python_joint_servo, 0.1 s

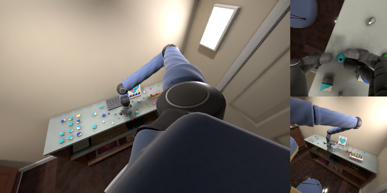R joints 69 67 -107 117 -60 -23 147, 501 -427 2, 0 0 -100, 97 -22 0, 24, tips 0 -24 159, 15 23 160, -15 23 160. Torso joints 916. Base. Head -58 48. Camera 96 -77 879, 35 -57 -75, -85 -52 0
arm.servo_j([1.197, 1.176, -1.867, 2.037, -1.044, -0.408, 2.570])
arm.gripper.move(0.024)
arm.move_thumb(0.000, -0.024, 0.159)
arm.move_index(0.015, 0.023, 0.160)
arm.move_middle(-0.015, 0.023, 0.160)
torso.move(0.916)
base.move(0.000, 0.000, 0.000)
head.move(-1.021, 0.837)

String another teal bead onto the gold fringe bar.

arm.servo_j([1.196, 1.176, -1.867, 2.037, -1.042, -0.409, 2.570])
arm.gripper.move(0.014)
arm.move_thumb(0.000, -0.018, 0.159)
arm.move_index(0.015, 0.018, 0.160)
arm.move_middle(-0.015, 0.018, 0.160)
